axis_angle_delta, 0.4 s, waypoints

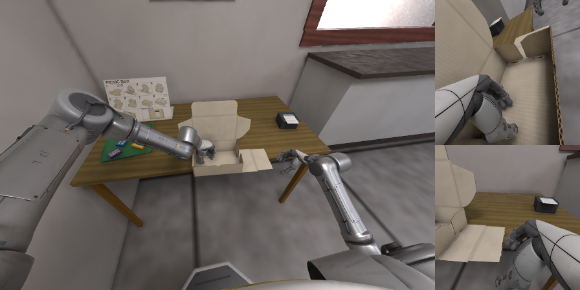R 519 -418 858, 16 51 -85, 95 -30 0, 63, tips 12 11 134, 25 91 135, 6 91 135, -11 92 131. L 657 -58 821, -6 9 -99, -56 82 10, 39, tips 14 -23 134, 25 -77 135, 7 -79 135, -12 -79 131. Base. Head -11 44. Camera 132 -18 1445, 70 -13 -70, -19 -98 0

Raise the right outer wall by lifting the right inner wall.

right position: -0.7 -0.2 -3.7; rotation: 0.78 -0.27 -0.56 8.8; gripper: 6.4; thumb: 0.0 0.0 0.0; index: 0.0 0.0 0.0; middle: 0.0 0.0 0.0; ring: 0.0 0.0 0.0
left position: -0.6 0.5 -1.5; rotation: 0.82 0.57 -0.07 2.1; gripper: 4.0; thumb: 0.0 0.0 0.0; index: 0.0 -0.2 0.1; middle: -0.1 0.0 0.1; ring: 0.0 0.1 0.0
base: 0.0 0.0 0.0
